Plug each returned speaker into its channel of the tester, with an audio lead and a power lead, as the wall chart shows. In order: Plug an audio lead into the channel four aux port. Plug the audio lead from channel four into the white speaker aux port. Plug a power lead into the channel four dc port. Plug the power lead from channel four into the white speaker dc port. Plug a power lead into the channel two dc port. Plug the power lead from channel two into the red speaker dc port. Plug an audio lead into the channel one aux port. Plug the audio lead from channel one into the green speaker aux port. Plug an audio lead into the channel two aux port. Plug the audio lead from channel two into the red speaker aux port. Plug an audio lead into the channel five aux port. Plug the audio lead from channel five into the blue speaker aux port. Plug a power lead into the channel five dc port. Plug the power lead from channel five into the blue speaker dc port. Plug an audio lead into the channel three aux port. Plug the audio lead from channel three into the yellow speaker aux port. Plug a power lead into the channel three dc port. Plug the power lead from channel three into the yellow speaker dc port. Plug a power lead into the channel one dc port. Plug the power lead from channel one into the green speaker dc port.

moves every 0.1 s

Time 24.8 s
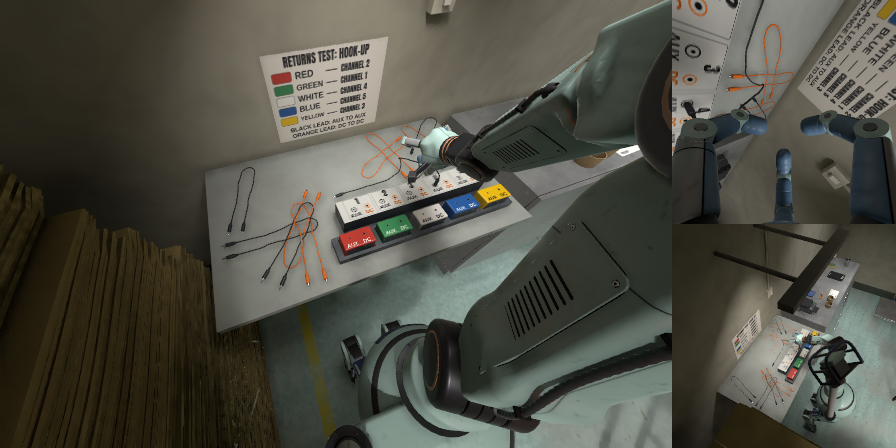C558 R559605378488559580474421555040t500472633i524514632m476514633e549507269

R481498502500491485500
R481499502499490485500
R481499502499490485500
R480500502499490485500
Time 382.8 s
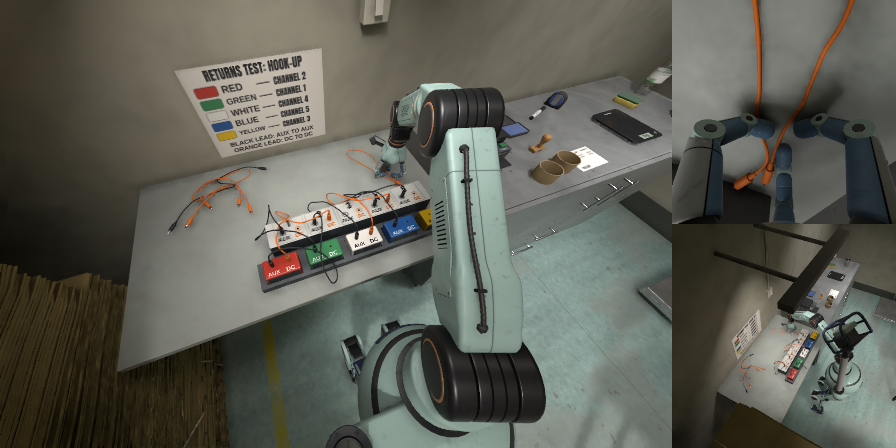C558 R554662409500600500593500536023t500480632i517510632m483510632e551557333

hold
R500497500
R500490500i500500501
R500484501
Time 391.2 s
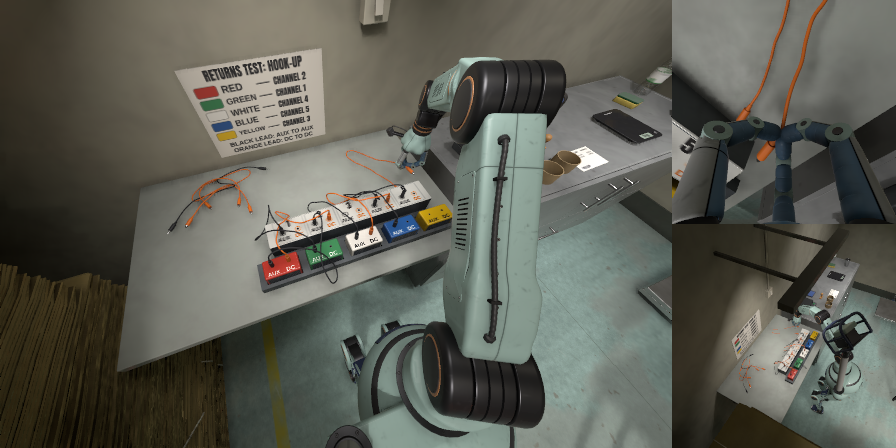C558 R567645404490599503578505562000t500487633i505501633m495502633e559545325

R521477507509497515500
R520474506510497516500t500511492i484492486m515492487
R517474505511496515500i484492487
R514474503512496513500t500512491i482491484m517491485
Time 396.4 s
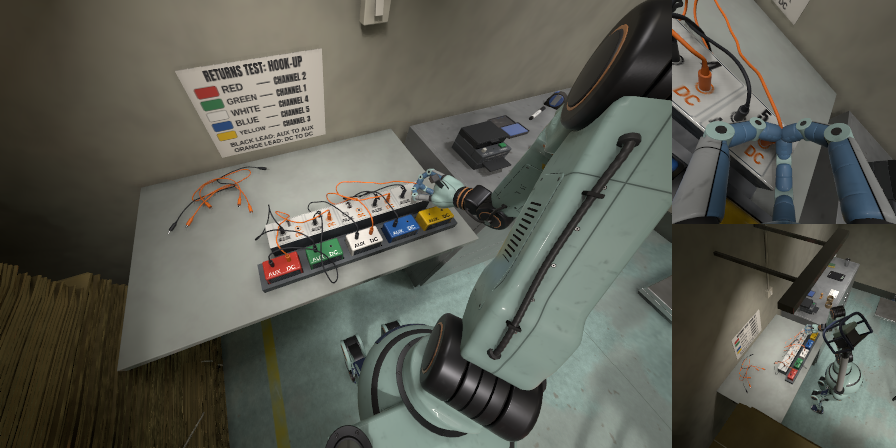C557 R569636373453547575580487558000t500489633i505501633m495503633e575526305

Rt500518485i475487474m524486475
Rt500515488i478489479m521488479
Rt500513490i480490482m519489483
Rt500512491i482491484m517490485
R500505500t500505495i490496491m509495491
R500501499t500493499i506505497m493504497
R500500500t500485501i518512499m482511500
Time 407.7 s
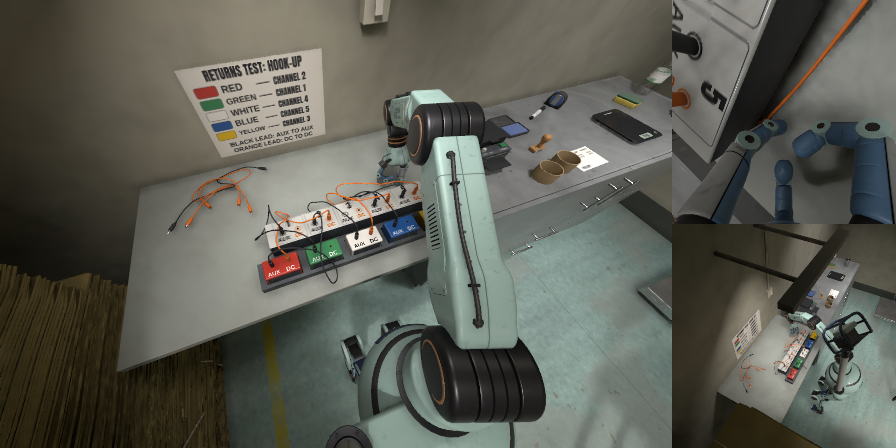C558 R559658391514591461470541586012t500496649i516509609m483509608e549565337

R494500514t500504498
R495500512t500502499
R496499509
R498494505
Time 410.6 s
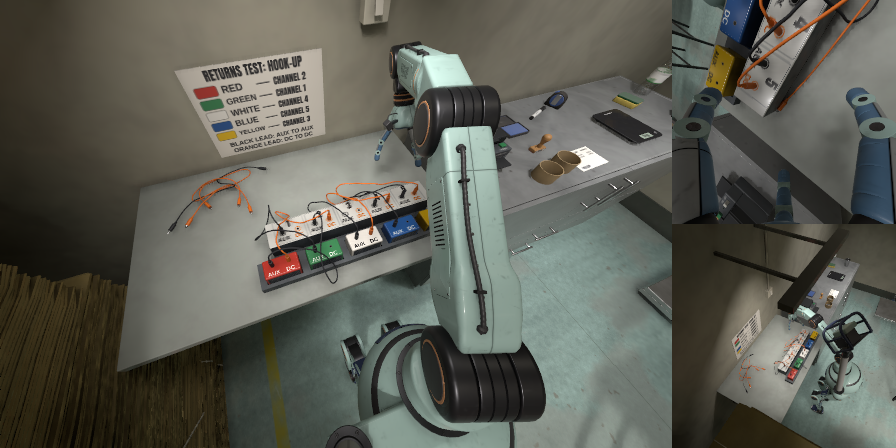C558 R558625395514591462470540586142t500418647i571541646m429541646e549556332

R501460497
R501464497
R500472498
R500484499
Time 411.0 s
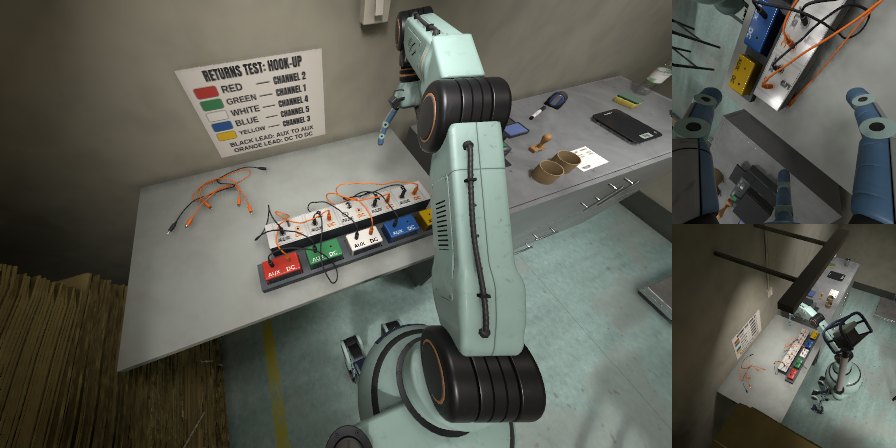C558 R558607393514592462469540586142t500418647i571541646m429541646e549552331

hold
hold
hold
B501499500
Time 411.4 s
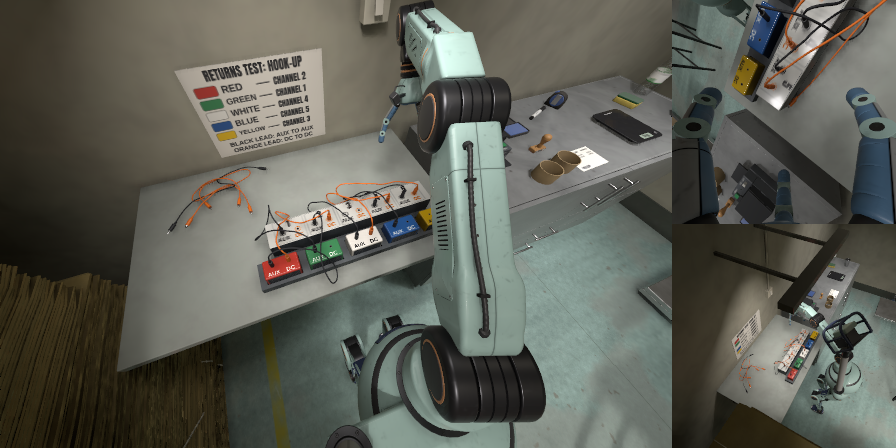C558 R558606393514591462470541586142t500418647i571541646m429541646e549553331

B506495500
B515487500
B523480500
B526477500
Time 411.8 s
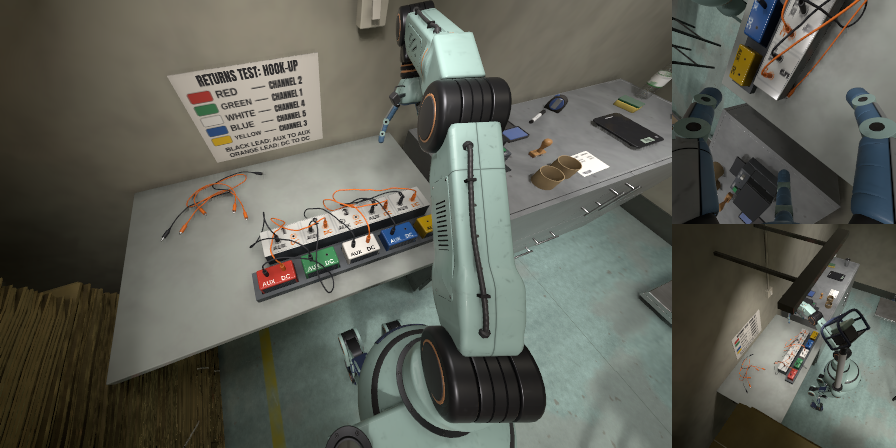C558 R558606393514591462470541586142t500418647i571541646m429541646e548553329

B523481500
R499499498 B513489500
hold
hold
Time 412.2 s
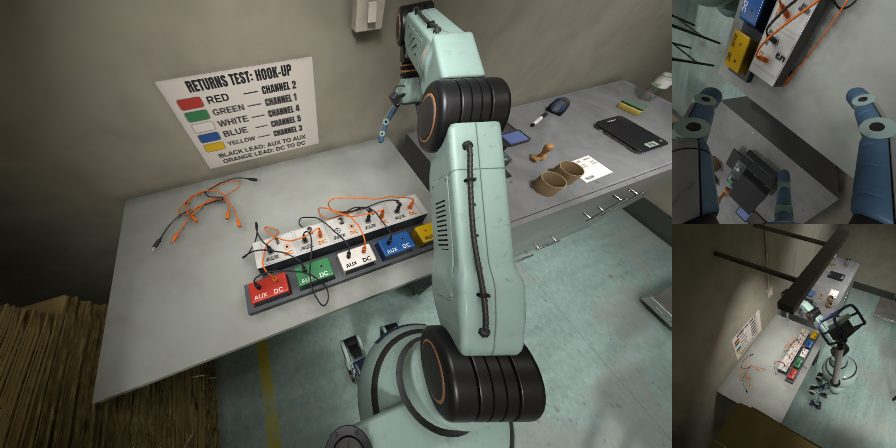C558 R558607393514591461470541586142t500418647i571541646m429541646e549553330

hold
hold
hold
hold
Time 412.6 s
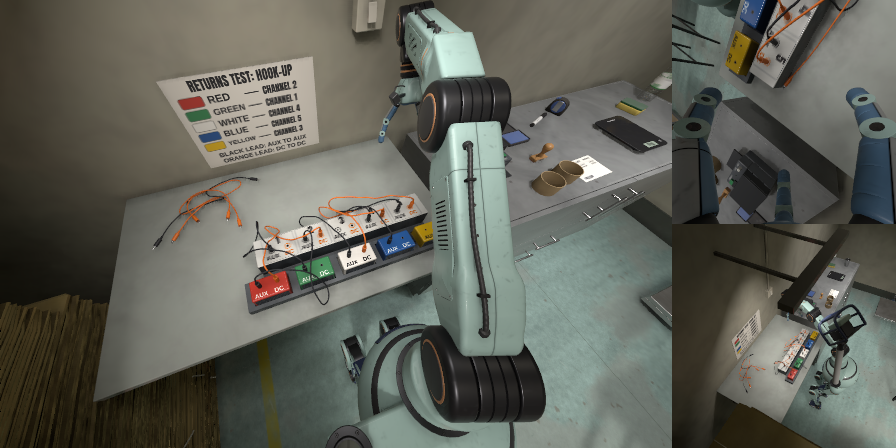C558 R558606393514591462470541586142t500418647i571541646m429541646e549553330

hold
hold
R499501499
R496507494498500500500
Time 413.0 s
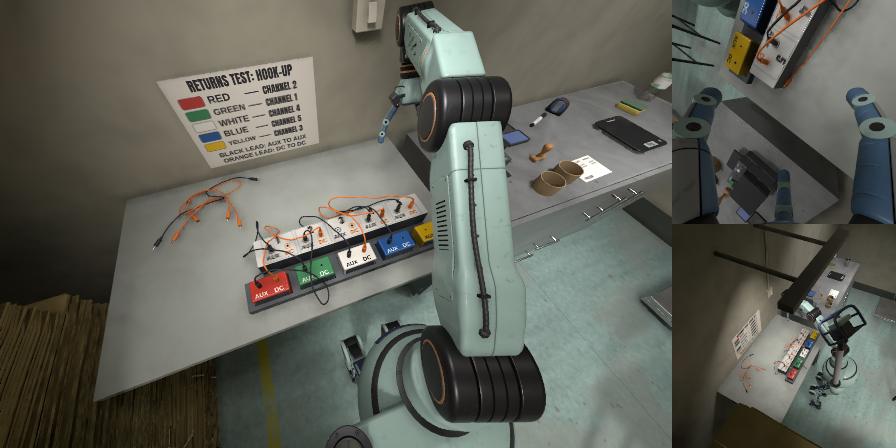C558 R557607393514591462470541586142t500418647i571541646m429541646e549552330

R491513489497500499500
R487519484495500499500
R483522480493501499500
R481527477492501498500
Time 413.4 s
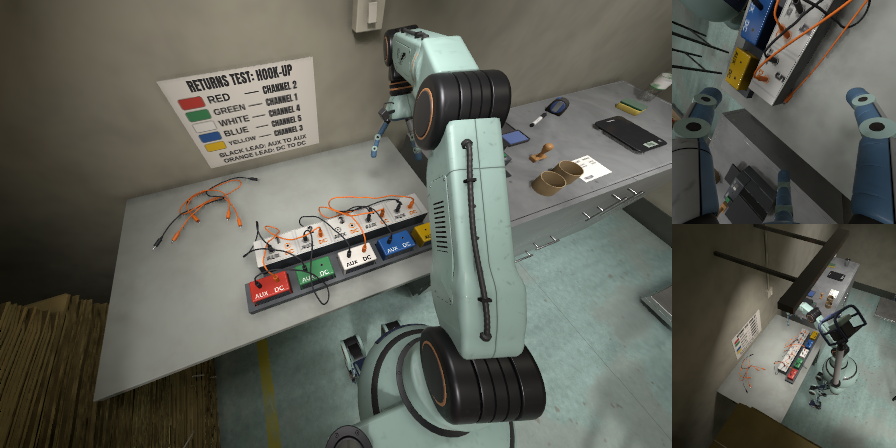C558 R551615385515587454471549582142t500418647i571541646m429541646e546549329

R479530474492500497500
R478530474493499497500
R479529474493500497500
R482526477494500498500
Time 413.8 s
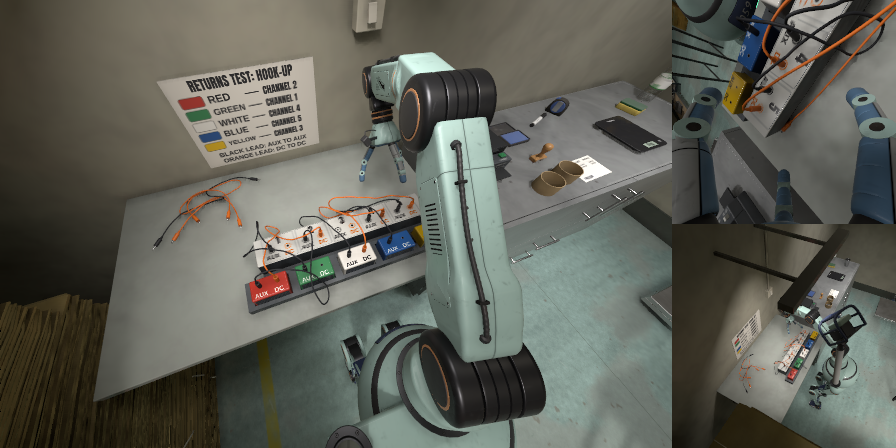C558 R542628374520581445473559576142t500418647i571541646m429541646e540549328

R485522481495499499500
R488517484
R490514488
R495507494
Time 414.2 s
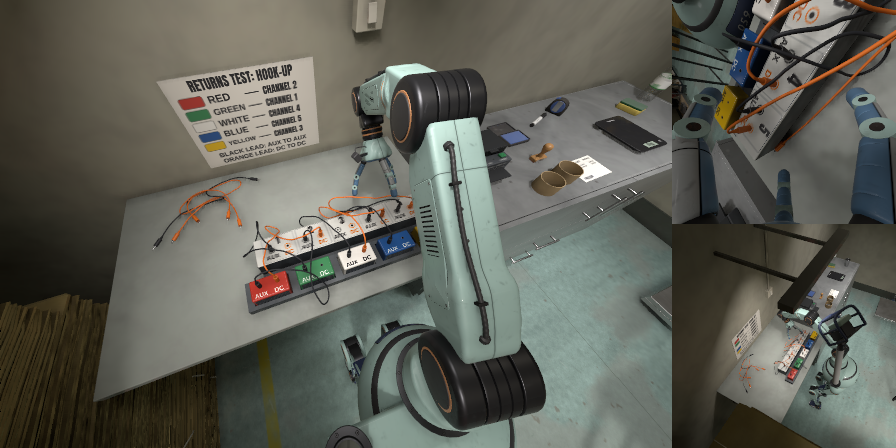C558 R538635367521579442473562574142t500418647i571541646m429541646e537549327

hold
R500500500
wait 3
Rt500506503i497498502m503499502
Rt500534510i483492507m516491507
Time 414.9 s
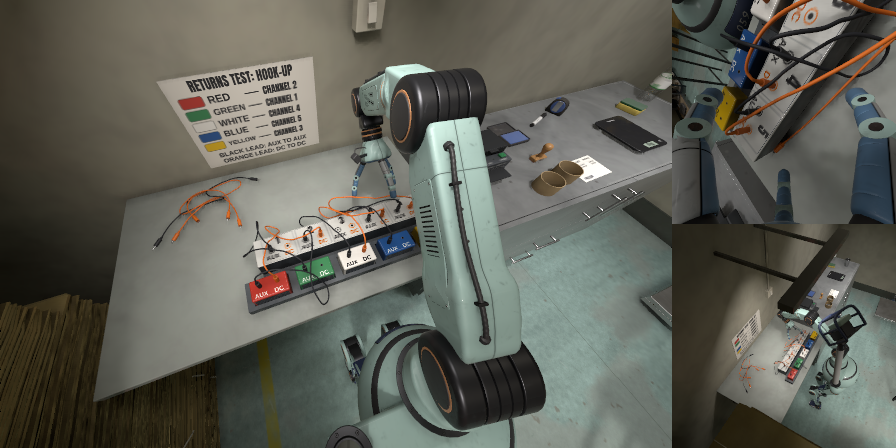C558 R537635367520579442473561574142t500421648i570540647m430540647e537549327

R500500500500500499500t500566508i462481510m536478510
Rt500590492i452477508m545473508
Rt500584475i457479503m542475503
Ri472486499
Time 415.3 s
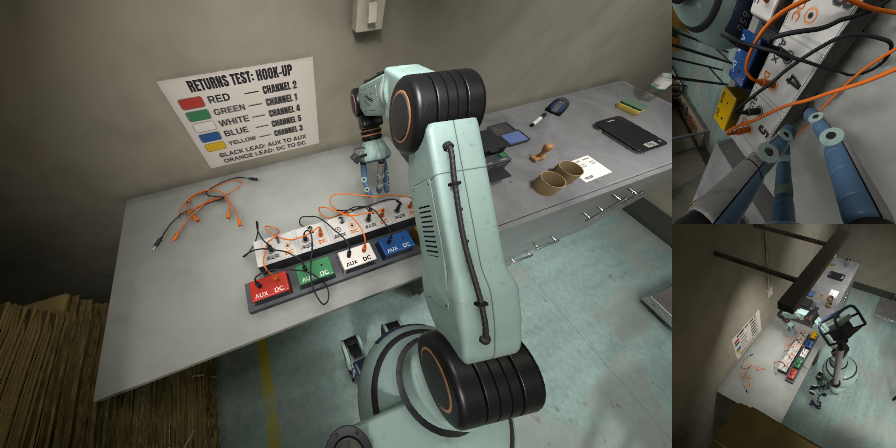C558 R537635367521579442473562574035t500519642i523518657m475514657e537549327

Ri487493499m513492499
Rt500505495i494496499m506497498
Rt500494504i490493491m508496492
Rt500479513i496494476m505498476
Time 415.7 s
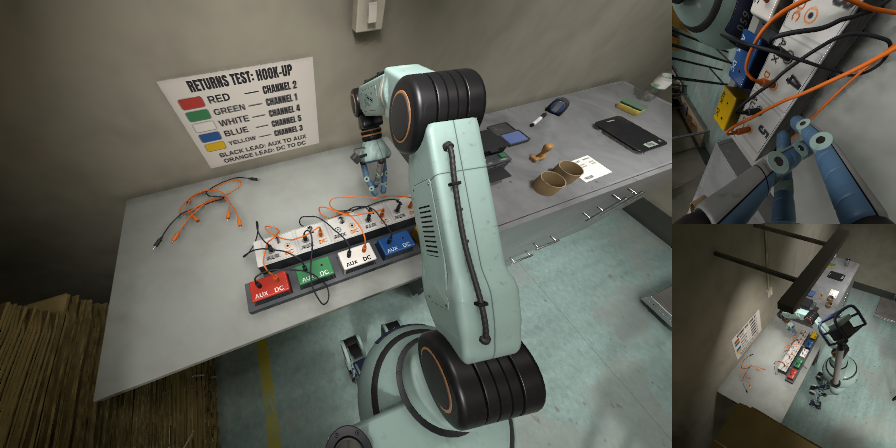C558 R537635367521579442473562574019t500528634i508509652m489506652e537549327

Rt500471515i503498459m499501460
Rt500475511i509502464m494504464
Rt500481508i506504476m495505476
Rt500490504i502503487m499503486
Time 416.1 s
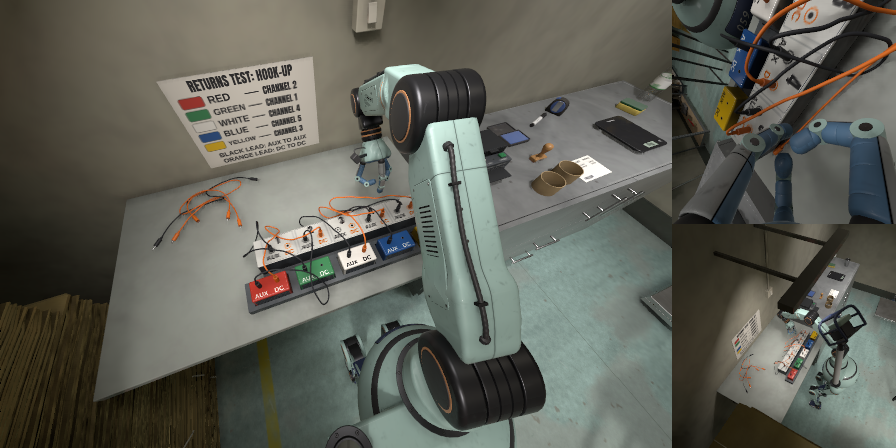C558 R537635367521579442473562574007t500502646i515508612m486508612e537549327

Rt500497501i503502495m497502495
Rm498501497
R500504499
R500512497t500499500
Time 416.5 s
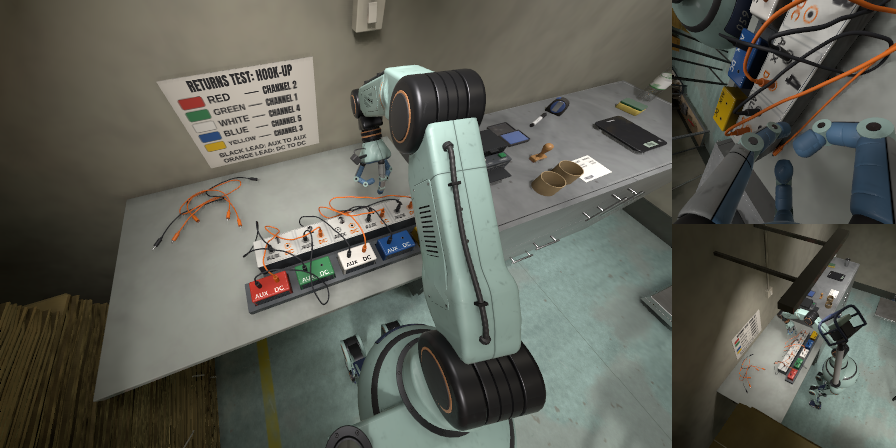C558 R538637367521579442473562574010t500500647i517510609m484509608e537549327

R501520496
R501526496500500501500
R502528495
R502527496
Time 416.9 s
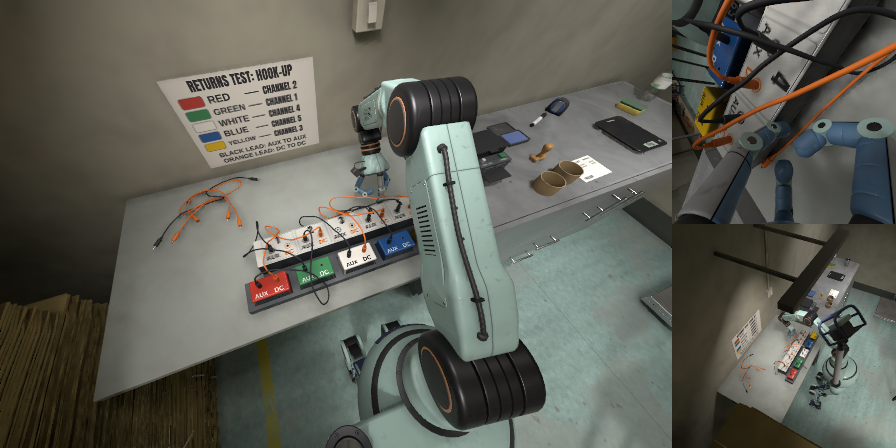C558 R538648365520579442473562574009t500500647i517510609m484509608e537552329

R501525497
R500521498
R500517498
R500513498
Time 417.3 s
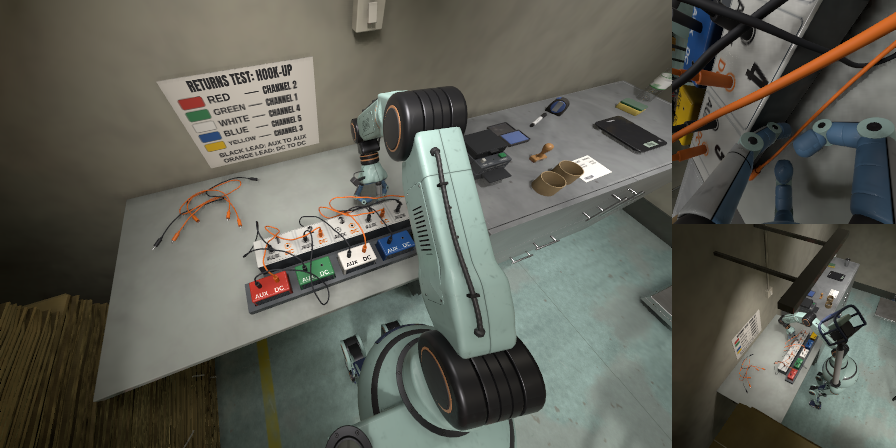C558 R538655365521579442473562574010t500501646i517510609m484509608e536556331

R500508501
R500504504t500498501
R500501509t500498501
R499500513
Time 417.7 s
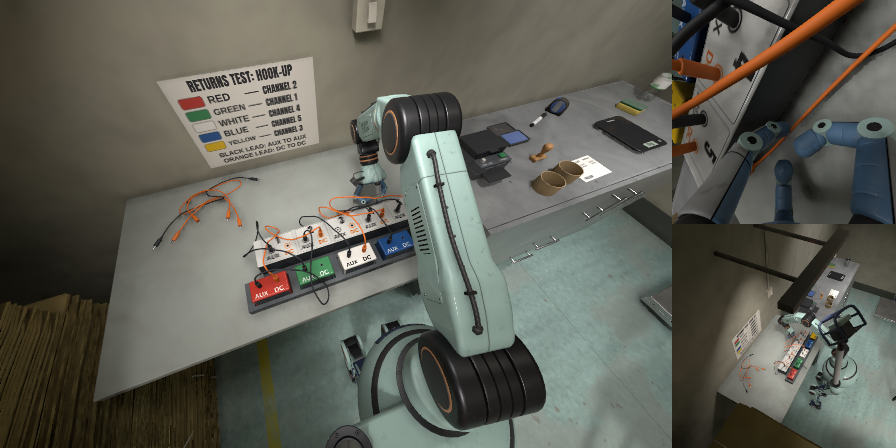C558 R538657367520579442473562574010t500500647i517510609m484509608e536559333

R499500515t500500499
R499500517t500501500
R499500520
R498500521
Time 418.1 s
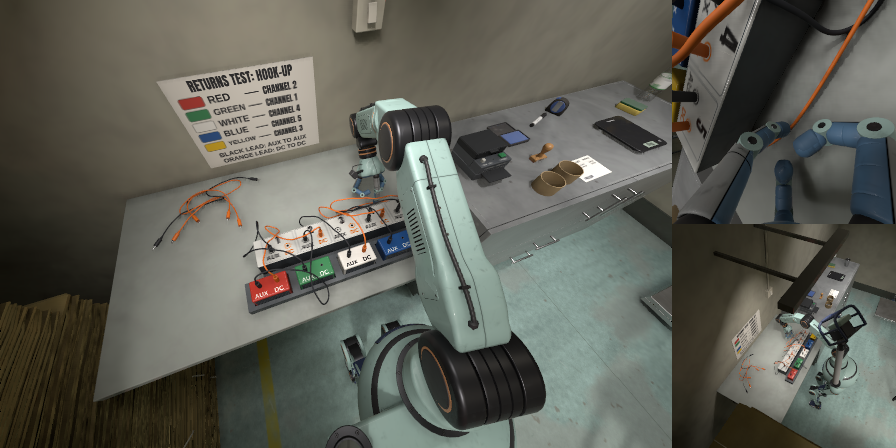C558 R537657375520579442473562574010t500500647i517510609m484509608e536566336

R498501520
R499501518t500500499
R499501515
R499500513
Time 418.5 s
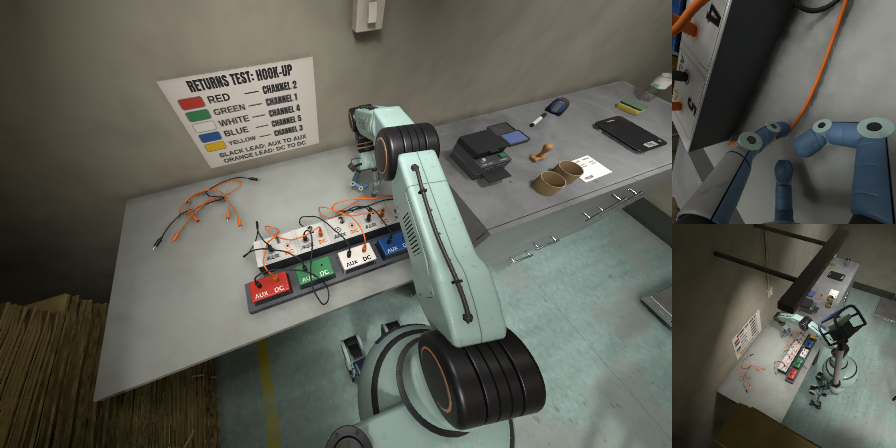C558 R537657382520579442473561574010t500500647i517510609m484509608e536576339

R500496509
R500490504
R501483499
R501476497
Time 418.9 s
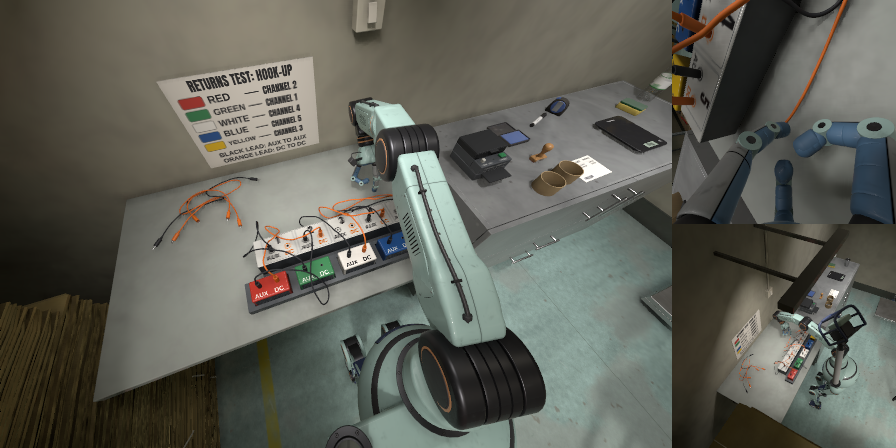C558 R537652384520579442473561574009t500500646i517510609m484509608e536577339

R501471497
R501469498
R501471498
R501475498
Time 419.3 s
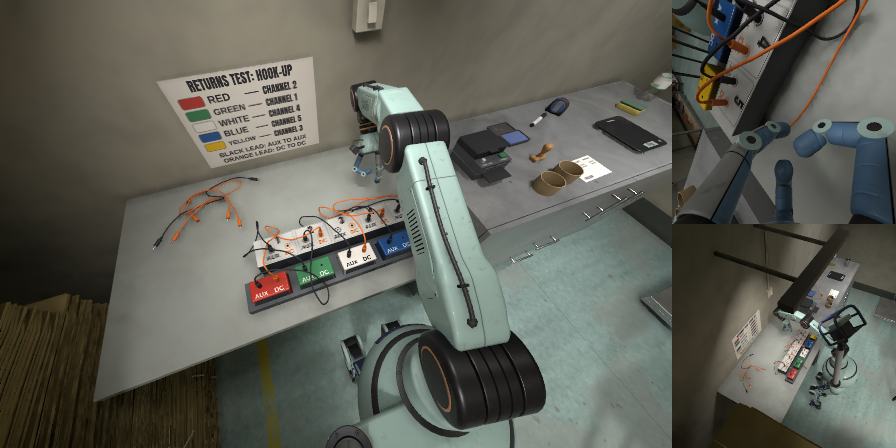C558 R537639383520579442473561574009t500500646i517510609m484509608e537569337

R501483498
R500492499
hold
hold
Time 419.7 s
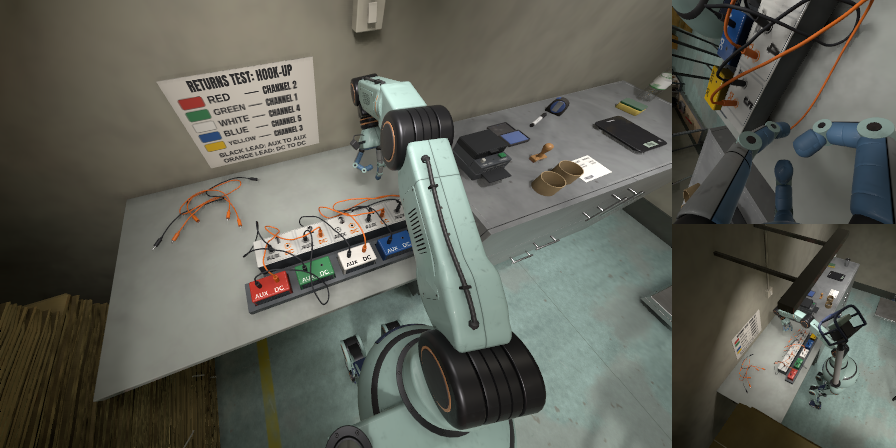C558 R538636383520579442473561574009t500500646i517510609m484509608e537566336

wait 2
Rt500500501m500500501
Rt500488505i503502511m497502511
Rt500462509i517510531m482510531
Rt500435504i540523538m460523538
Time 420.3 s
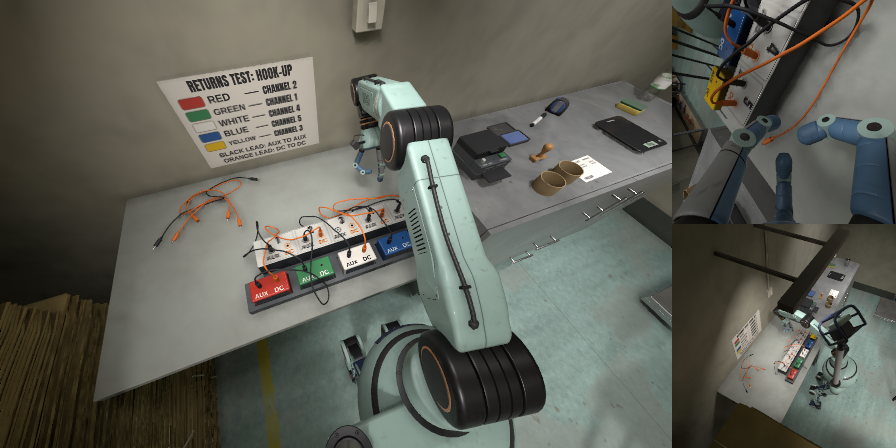C558 R537636383520579442473561574037t500477654i525514630m475514629e537566336

Rt500438498i548528526m451528526
Rt500453491i535520509m464521509
Ri520512499m480512499
hold
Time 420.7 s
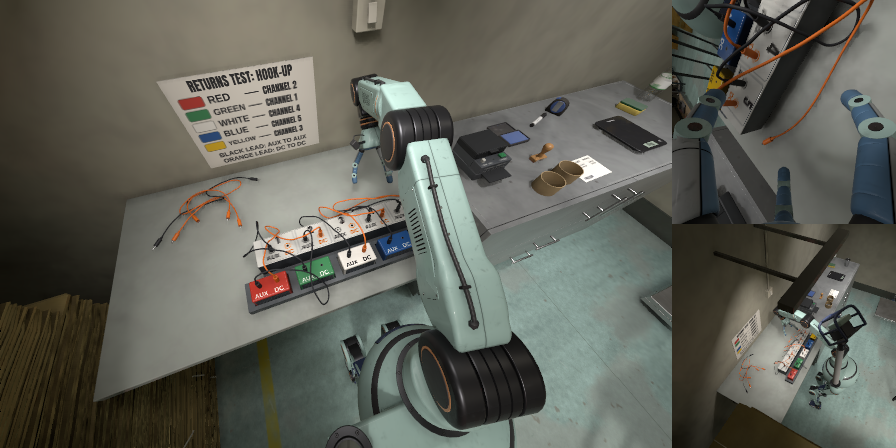C558 R537636383520579442473561574140t500421648i567539648m433539647e537566336

hold
R502490500501501500500t500505500i495497500m505497500
R503479500502501500500t500516500i490494500m510494500
R504469499505502500500t500514500i490494500m510494500
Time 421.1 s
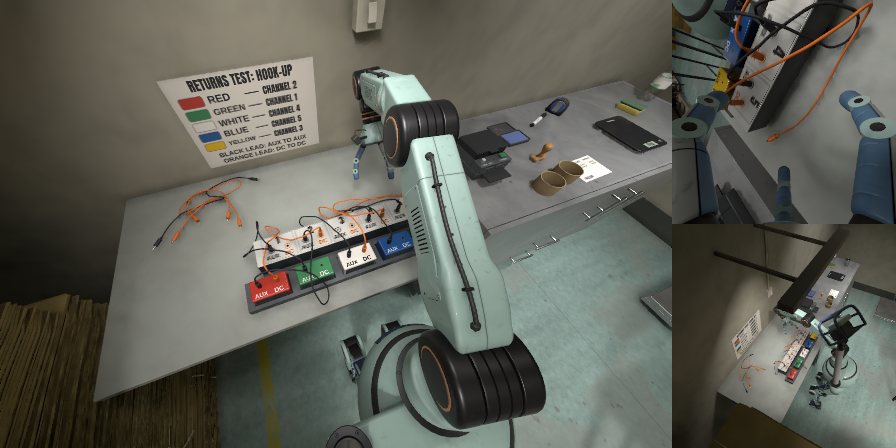C558 R538630383520580444474560576129t500429647i563537647m437536647e538563335

R506463499509503499500t500509499i491495499m509495499
R511458499512505499500t500504500i491495500m509495500
R518457498514507499500t500503500i491495500m510494500
R530464498514509498500t500505500i490494500m510494500
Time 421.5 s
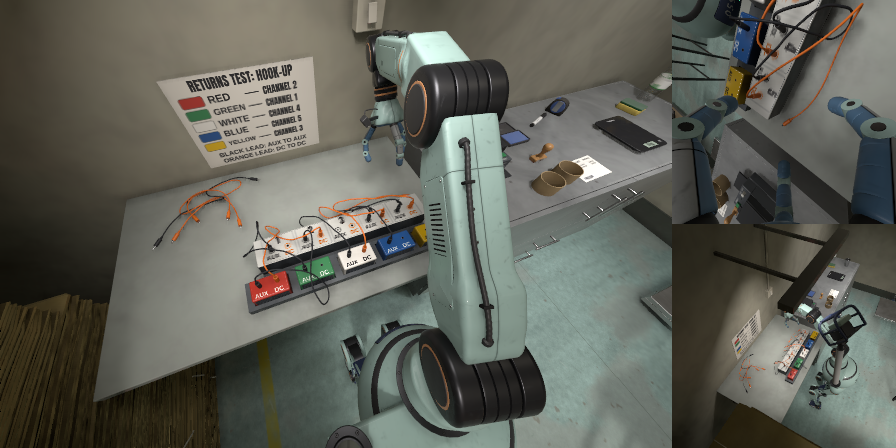C558 R545613382517589458482545588108t500436647i553531647m448530647e541545325

R540476497512512498500t500506500i491494500m510494500
R544496497508513497500t500508500i491494500m510494500
R542516498504512497500t500508500i490494500m510494499
R531532499501510497500t500508500i490494497m510494495
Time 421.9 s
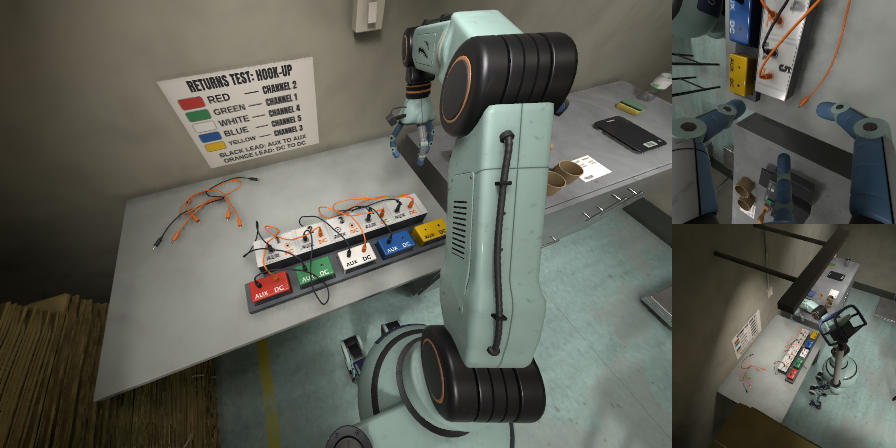C558 R562614381514592464500536593083t500445647i542524647m460523646e549536319

R519539500500507498500t500508500i490494493m510494491
R510539500500505498500t500508500i490494488m512493487
R505534499500503499500t500511496i490494488m510494490
R503529499t500512492i490495492m509495494
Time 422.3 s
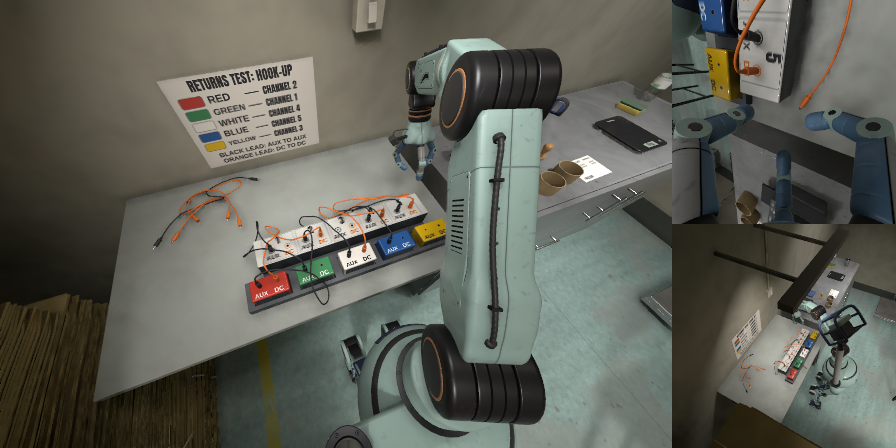C558 R566630381513592463507536593055t500457645i528516634m474515633e552541323

R501522500t500512489i490495496m509495498
R500512500t500512489i494497499m505497499
R500503500t500510493i496497500m504498500
Rt500508497i496498500m503498500
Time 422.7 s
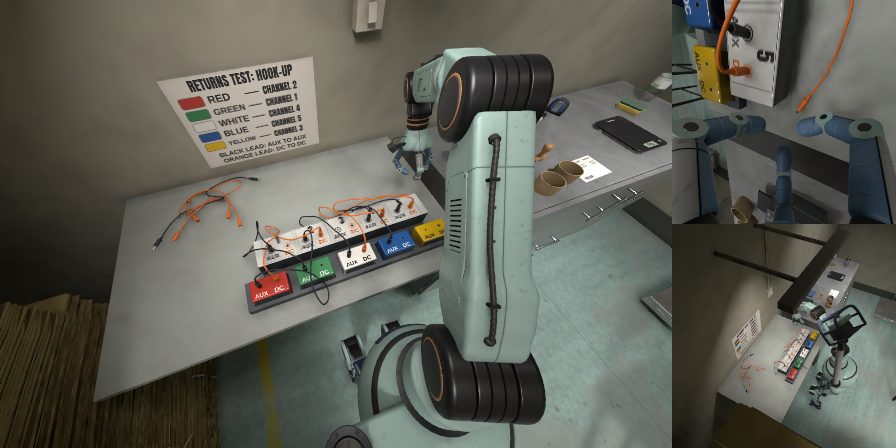C558 R567635381513592463507536593036t500470633i521512632m480512632e552543325

Rt500506499i496498500
Rt500505500m502499500
Rt500504500
R500501500t500504499i498499499m502499499
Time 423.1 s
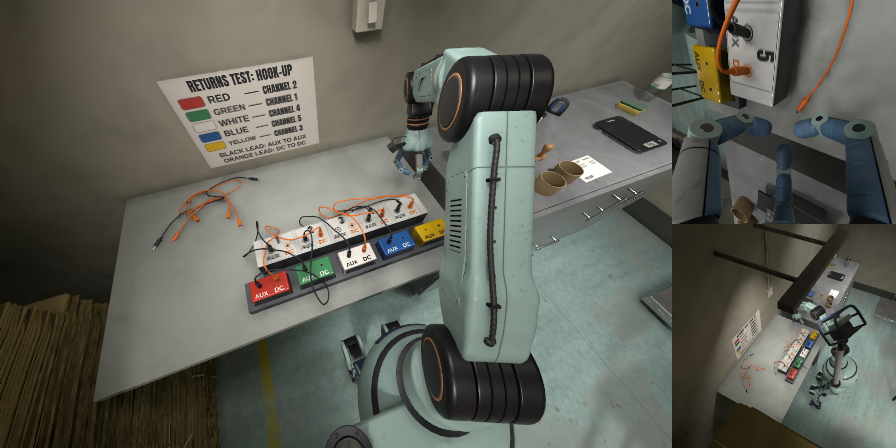C558 R567635381513592463507536593027t500477633i517510632m482510632e552543325

R498507500t500503500i500500501m501500500
R496515500t500504498i494496497m506497497
R494522500t500501501i501500501m500500501
R493526500
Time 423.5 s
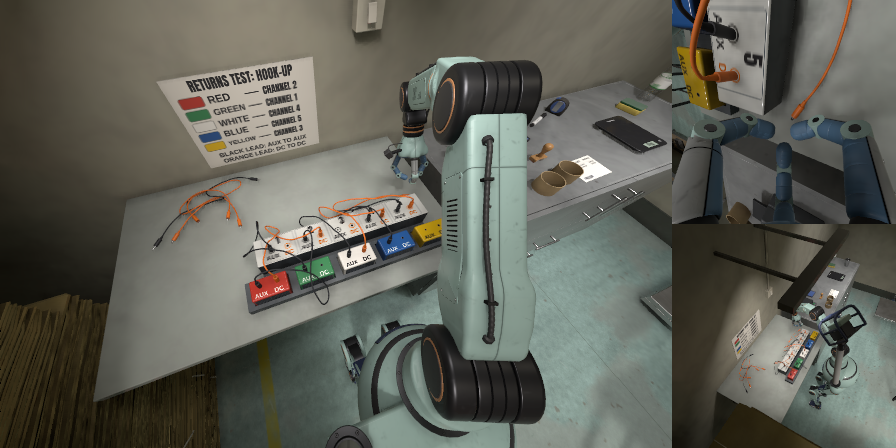C558 R565642381513592463507536593020t500480632i515508632m485509632e552546326

R492528501i503502501
R492529501
R494527500
R495525500
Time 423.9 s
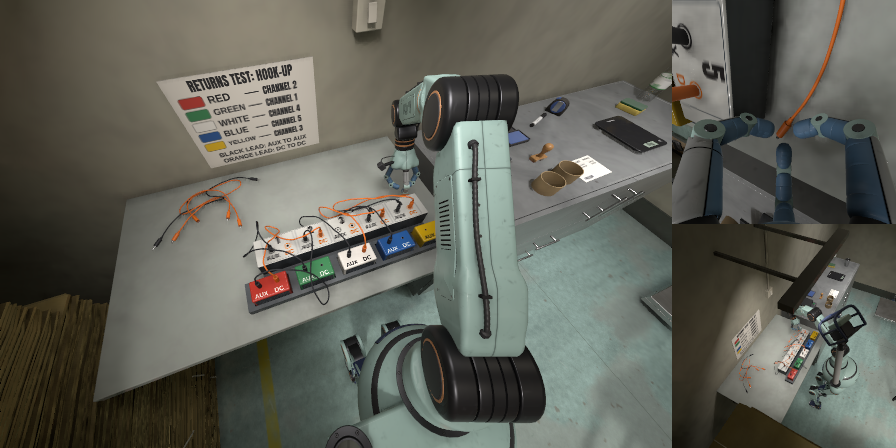C558 R562654381513592463507536593024t500480633i517510632m483510633e551551330

R496521500
R497517500
R499513500
R500510500
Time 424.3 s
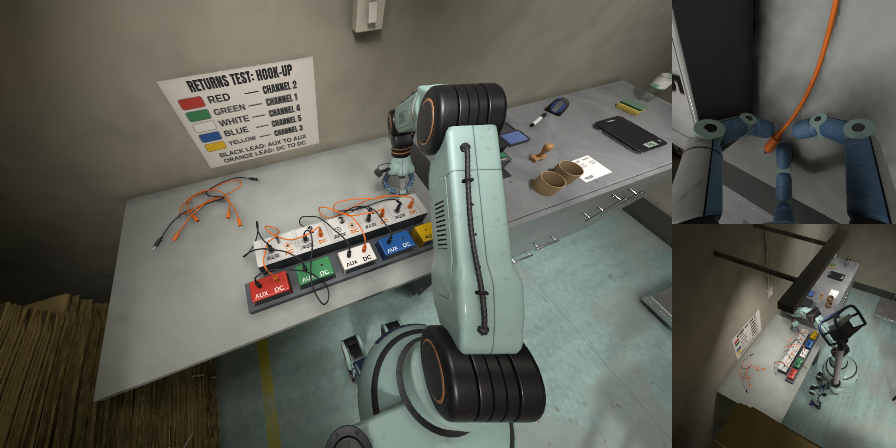C558 R561660382513592464507536593023t500480633i516508631m483510633e550555332

hold
R501506499499501499500i501503503
hold
R501505498i502504504
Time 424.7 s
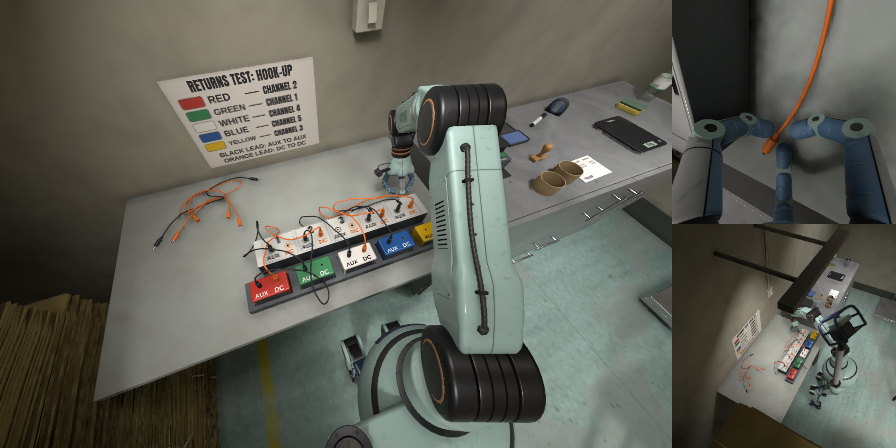C558 R561660382512593464508535593022t500480633i516507631m483510633e550555333

Ri502505504
R501506498i502506504
R501507498i502506504
R501508498i503507504
hold
Ri504508505
hold
Rt500506500i499504504m504497500
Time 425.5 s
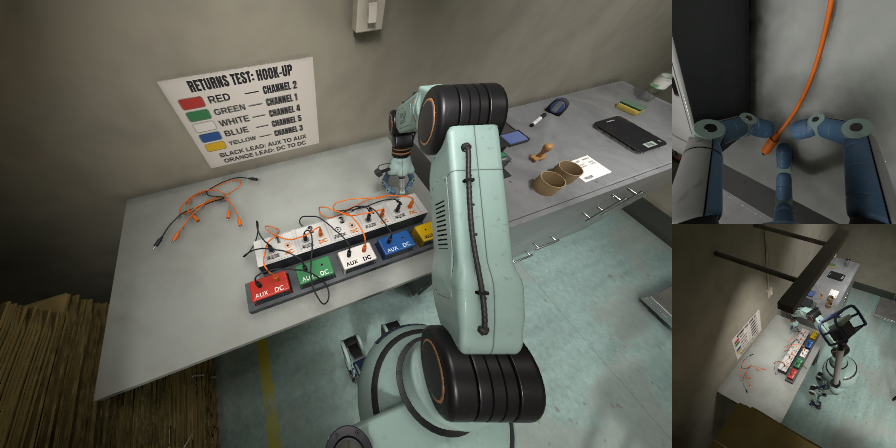C557 R560660382511593465508535593022t500480633i516507631m483510633e550555332

Ri497501502m505497500
R502509499
R502510498t500505500i496500501m505497500
R503511497t500505499m505497499
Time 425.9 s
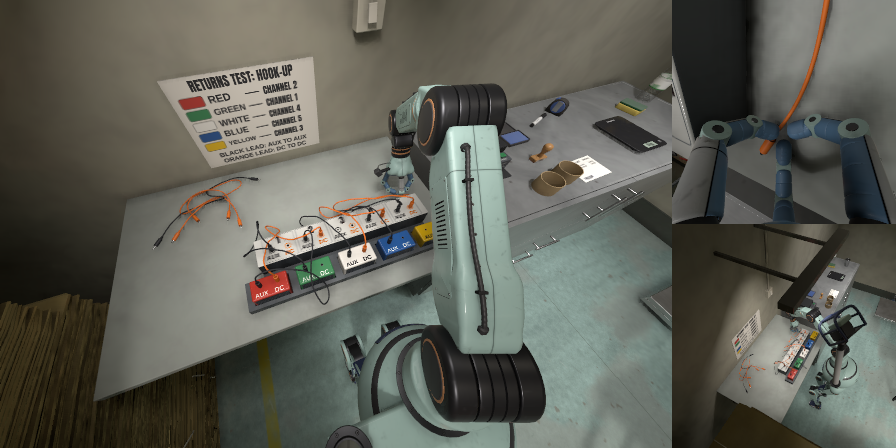C557 R560661383511593465508535594012t500486633i513504631m488507633e550555333

R503511496i496501502m505497500
R503511496t500505500m505497500
Rt500504500i497503503m504498500
R502511497t500505500i498503503m505497500
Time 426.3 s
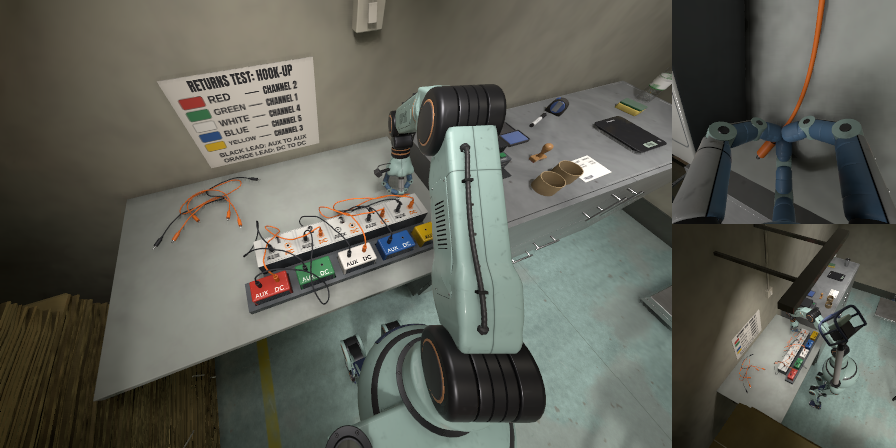C557 R560661383511593465508535594001t500491633i509501630m494504633e550556333

Rt500501499i497503503m504497500
R503511497m504497500
Ri497503503m505497500
Ri496503502
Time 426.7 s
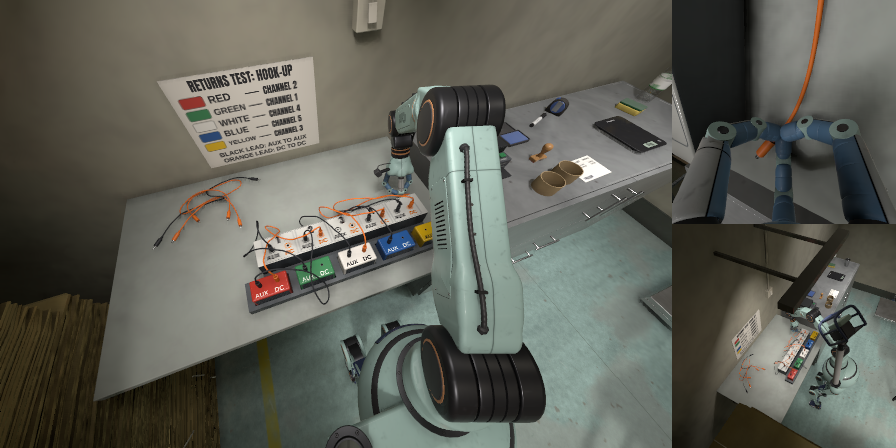C557 R560661383511593465508535593000t500489634i509499631m496502633e550556333

hold
Rt500504497i496504499m505498496
R502508496t500511493i488499493m513494489
R502504496t500516487i482495485m519490480
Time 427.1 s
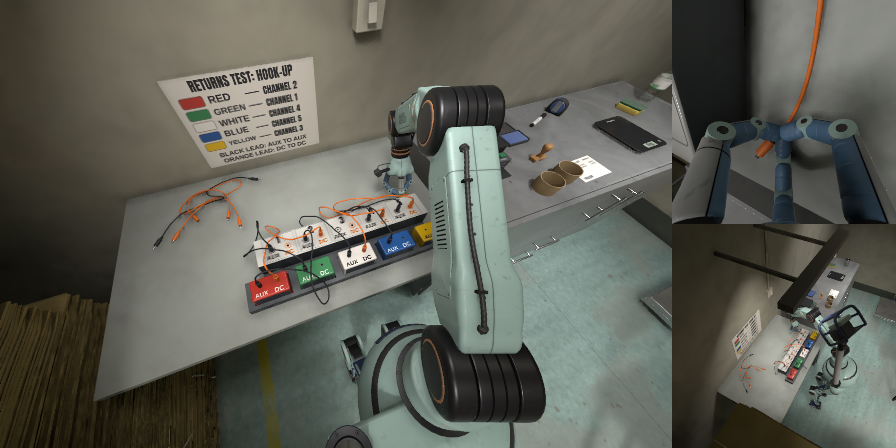C557 R560661383512593464508535593000t500490633i508499631m496502633e550556333

R502499496t500518485i479494482m522488477
R502493497t500515487
R501486499t500515488m520488479
R500481500
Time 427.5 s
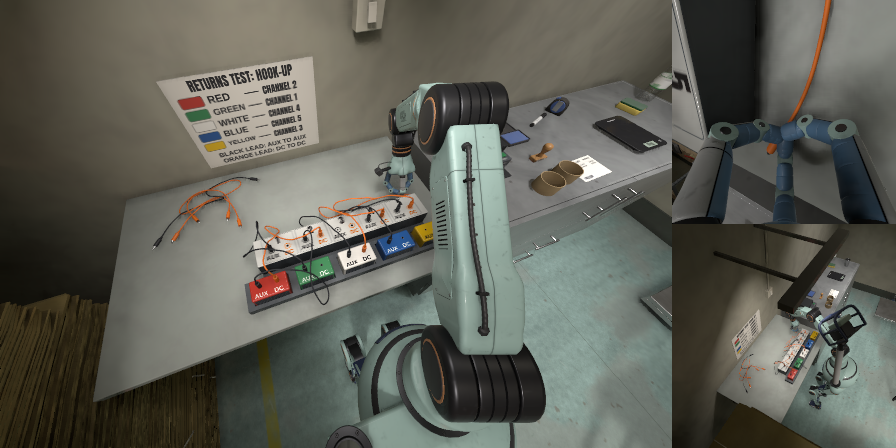C558 R561658381513592463508536593000t500493632i509499631m498502632e550554332

R500481500
R500483500
R500489500m517487480
hold
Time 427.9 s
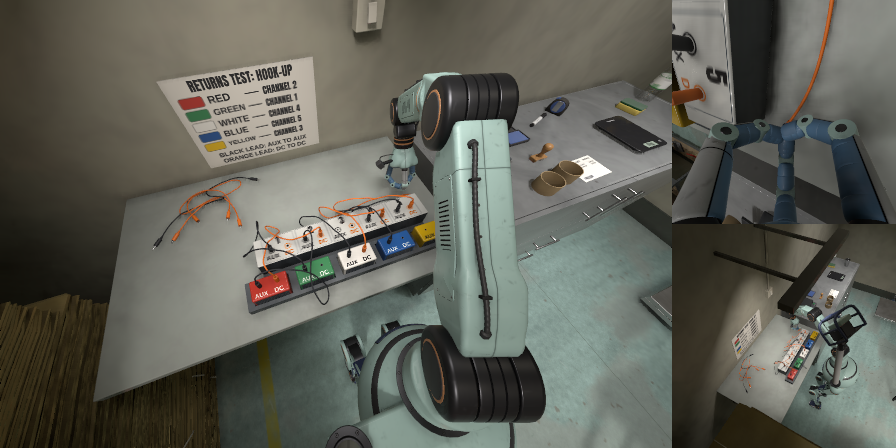C558 R561651381513592463508536593000t500493632i509500631m499504631e550551330

Rt500511491i482495487m514489485
Rt500507494i487498492m509492490
R500500500t500504496i492498494m506495493
R500494500t500498498i497500497m500499496
R500487500t500487500i509507500m487506500
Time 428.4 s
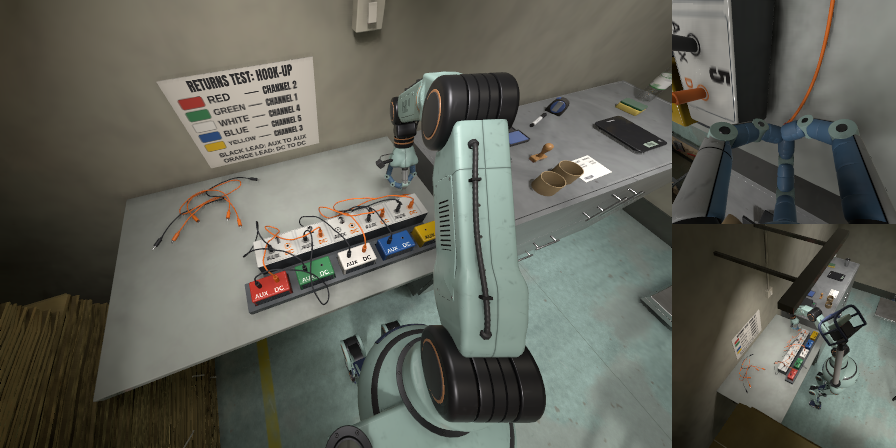C558 R561650381513592463508536593000t500492632i509500630m498504631e550550329

R500484500t500479501i517511502m478511501
R500486500t500481502i518512503m479511502
R500492500t500489501i511509502
R500497500
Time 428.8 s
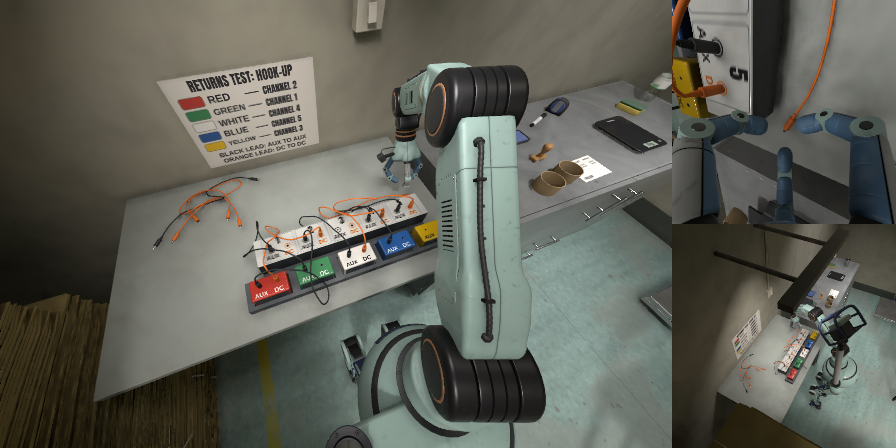C558 R561644381513592463508536593037t500472633i524510632m479513632e550548328

Ri500503500
Rt500501500m499500500
Rm500499500
hold
R500495500t500506500i495498500m504497500
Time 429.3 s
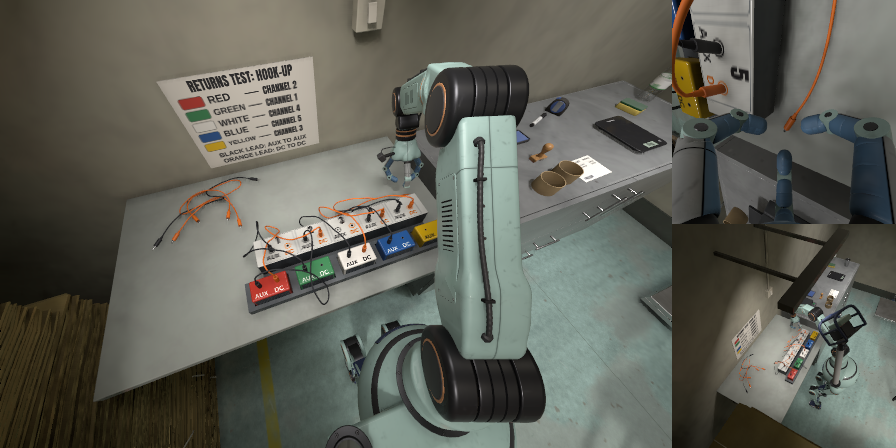C558 R561644381513592463508536593042t500471633i525514633m475515632e550547328

R500485500
R500474500
R500466500t500503500i496498500m504497500
R500460500t500503500i496498500m504498500
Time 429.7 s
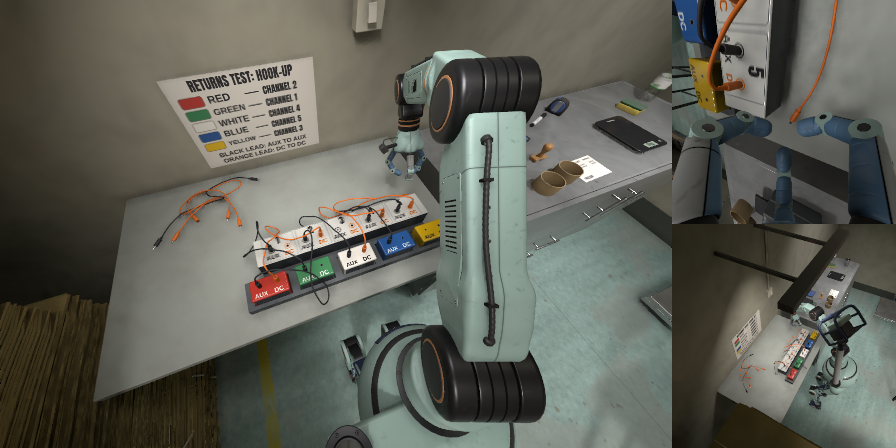C558 R561634381513592463508536593031t500477633i520512633m479512632e550543325

R500454500m504498500
R500453500t500503498i494497497m506497497
R500457500t500501500i499499500m501499500
R500463500t500504497i493496496m507496496
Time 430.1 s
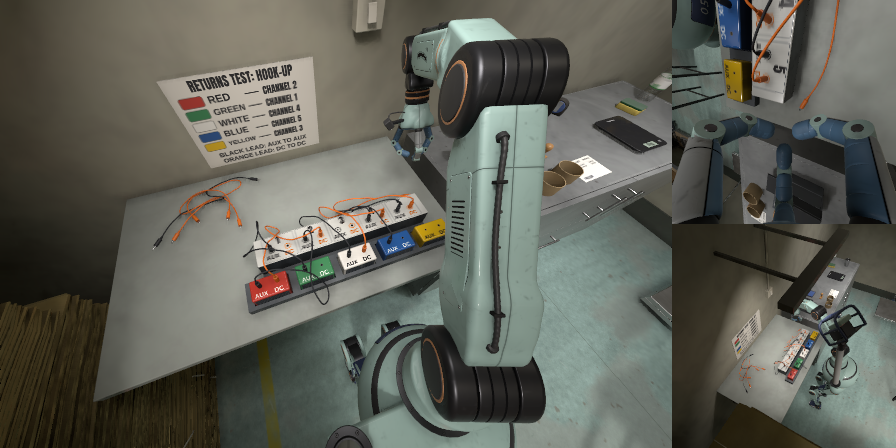C558 R561617381513592463508536593022t500480632i516509631m484510631e550538320

R500468500t500500501i502501502m498501502
R501478500
R501490500i504502502
R500497500m498501501
